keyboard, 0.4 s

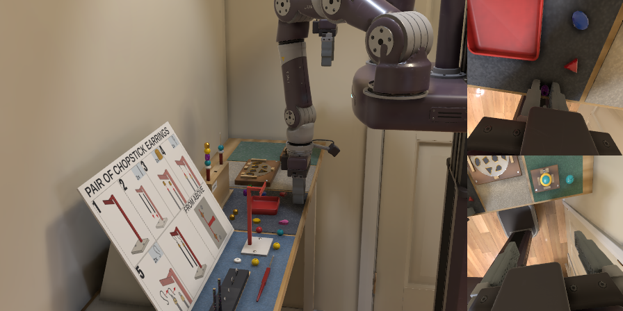R 277 262 1692, 0 100 0, 23 0 97, 94. L 159 574 1370, 0 100 0, 24 0 97, 18. Base. Camera 1389, -1 31 95, 100 2 0

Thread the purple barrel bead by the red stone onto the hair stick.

L> r7 x18
